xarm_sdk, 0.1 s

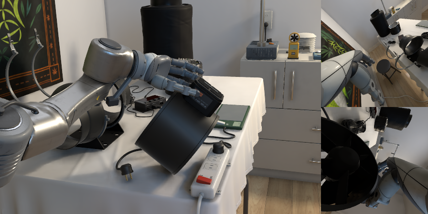R 676 -724 949, 17 -90 -40, 98 18 0, 88, tips 10 0 133, 28 93 136, 6 116 135, -14 115 129. L 635 -43 1139, 0 0 -100, -100 0 0, 104, tips 9 10 133, 25 -112 135, 6 -113 135, -11 -113 131. Camera -156 -943 1184, 89 33 -31, 33 -94 -5
right.set_servo_cartesian([675.6, -723.9, 949.3, 179.6, 66.5, 99.9])
right.set_gripper_position(725)
right.move_thumb(10.4, 0.1, 133.4)
right.move_index(27.7, 93.1, 136.3)
right.move_middle(6.5, 116.3, 135.1)
right.move_ring(-13.9, 114.6, 129.1)
left.set_servo_cartesian([635.0, -42.6, 1139.2, 179.9, 0.1, -89.9])
left.set_gripper_position(850)
left.move_thumb(8.8, 9.9, 133.1)
left.move_index(24.9, -112.5, 134.8)
left.move_middle(6.5, -112.5, 135.3)
left.move_ring(-11.4, -113.3, 131.3)

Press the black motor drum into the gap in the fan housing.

right.set_servo_cartesian([674.6, -723.3, 950.0, 179.5, 66.5, 99.8])
right.set_gripper_position(630)
right.move_thumb(12.2, 12.4, 134.1)
right.move_index(24.9, 77.0, 135.5)
right.move_middle(6.6, 134.4, 129.4)
right.move_ring(-15.9, 131.1, 122.6)
left.set_servo_cartesian([634.7, -42.6, 1139.5, 179.9, 0.0, -90.0])
